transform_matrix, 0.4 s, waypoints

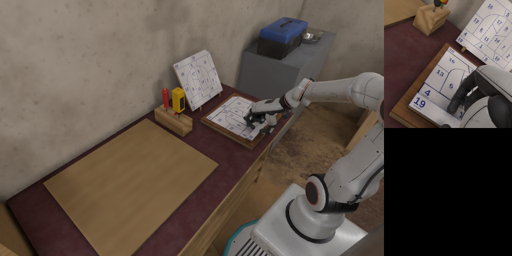R 431 -172 32, -2 2 -100, 99 13 -2, 10, tips 25 45 154, 25 89 156, 9 63 90, -15 60 80, -31 59 73. Base. Camera 80 575 744, 54 -50 -67, -68 -74 1
matrix: -0.127 0.992 -0.021 0.431 0.992 0.127 0.017 -0.172 0.020 -0.018 -1.000 0.032; gripper: 0.010; thumb: 0.025 0.045 0.154; index: 0.025 0.089 0.156; middle: 0.009 0.063 0.090; ring: -0.015 0.060 0.080; little: -0.031 0.059 0.073
base: 0.000 0.000 0.000

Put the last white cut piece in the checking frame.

matrix: -0.126 0.992 -0.020 0.433 0.992 0.127 0.018 -0.173 0.020 -0.017 -1.000 0.028; gripper: 0.000; thumb: 0.025 0.055 0.150; index: 0.027 0.078 0.151; little: -0.030 0.059 0.073
